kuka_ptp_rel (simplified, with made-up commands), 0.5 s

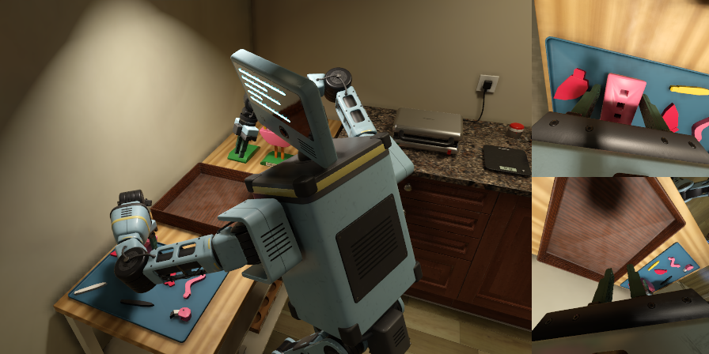R joints 148 26 -116 94 -54 61 159, 523 -62 286, 8 33 -94, -97 23 -1, 24. L joints 84 48 -59 82 70 -93 143, 563 364 54, 1 -1 -100, -90 -43 0, 68. Torso joints 426. Base. Camera -483 659 1010, 63 -53 -56, -66 -75 -3

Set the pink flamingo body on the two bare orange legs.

L: PTP_REL {A1 -0.02, A2 -0.04, A3 0.01, A4 -0.06, A5 0.03, A6 0.00, A7 -0.01}
L: GRIP(40.0)
